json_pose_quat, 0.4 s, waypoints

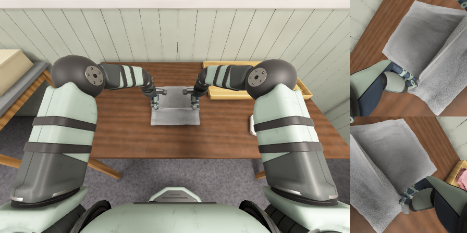R 585 -103 60, -41 -1 -91, 90 10 -41, 0, tips 14 31 105, 19 43 106, 6 41 105, -10 39 102. L 581 107 61, -41 -1 -91, -91 8 41, 0, tips 13 -33 105, 18 -44 106, 1 -44 105, -10 -38 102. Base. Head 0 55. Camera 128 0 623, 57 0 -82, 0 -100 0
{"right": {"position": [0.585, -0.103, 0.060], "rotation": [0.155, -0.654, -0.727, 0.144], "gripper": 0.000, "thumb": [0.014, 0.031, 0.105], "index": [0.019, 0.043, 0.106], "middle": [0.006, 0.041, 0.105], "ring": [-0.010, 0.039, 0.102]}, "left": {"position": [0.581, 0.107, 0.061], "rotation": [0.157, 0.663, -0.719, -0.138], "gripper": 0.000, "thumb": [0.013, -0.033, 0.105], "index": [0.018, -0.044, 0.106], "middle": [0.001, -0.044, 0.105], "ring": [-0.010, -0.038, 0.102]}, "base": [0.000, 0.000, 0.000], "head": [0.001, 0.961]}

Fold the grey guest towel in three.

{"right": {"position": [0.607, -0.104, 0.039], "rotation": [0.159, -0.655, -0.724, 0.147], "thumb": [0.017, 0.065, 0.085], "index": [0.016, 0.023, 0.094], "middle": [0.004, 0.033, 0.099]}, "left": {"position": [0.603, 0.107, 0.040], "rotation": [0.160, 0.663, -0.718, -0.141], "thumb": [0.018, -0.069, 0.084], "index": [0.016, -0.022, 0.095], "middle": [0.004, -0.034, 0.100]}}
